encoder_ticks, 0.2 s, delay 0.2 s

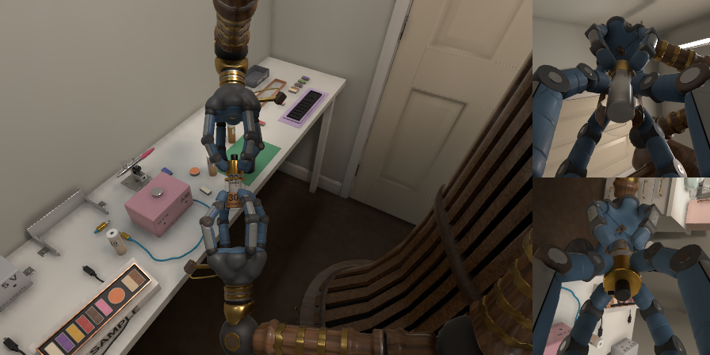R joints -42 101 133 116 104 101 61, 513 -10 1053, -16 80 -58, 76 47 44, 33, tips 0 -25 178, 27 0 178, 0 27 179, -26 1 178. L joints -51 -11 45 81 136 -87 128, 502 50 1010, 16 -80 58, 80 45 40, 38, tips 0 28 178, 29 0 178, 0 -29 178, -28 0 178. Torso joints 470. Base. Camera 395 495 1548, 6 -69 -72, -99 -12 3
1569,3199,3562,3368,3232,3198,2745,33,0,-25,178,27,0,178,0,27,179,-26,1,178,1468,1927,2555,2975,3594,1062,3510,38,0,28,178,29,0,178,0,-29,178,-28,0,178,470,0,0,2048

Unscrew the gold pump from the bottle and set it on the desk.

1569,3197,3550,3370,3228,3210,2660,18,0,4,160,-13,1,151,1,-14,150,14,0,151,1428,1914,2576,2978,3611,1076,3716,23,-3,2,162,-10,0,153,1,12,150,11,-1,152,470,0,0,2048
